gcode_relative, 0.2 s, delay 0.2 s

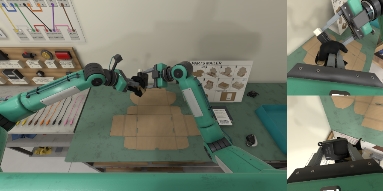R 617 -12 290, 38 71 -59, -84 0 -55, 72. L 572 39 306, 37 -72 -59, -88 -47 1, 3. Base. Head 0 50. Camera 133 1 739, 64 0 -77, 0 -100 0

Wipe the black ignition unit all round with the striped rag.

T1 G91 G1 X0.1 Y0.3 Z0.4 A0.0 B0.0 C0.0 S61.7
T2 G91 G1 X0.1 Y0.4 Z0.0 A0.0 B0.0 C0.0 S2.5
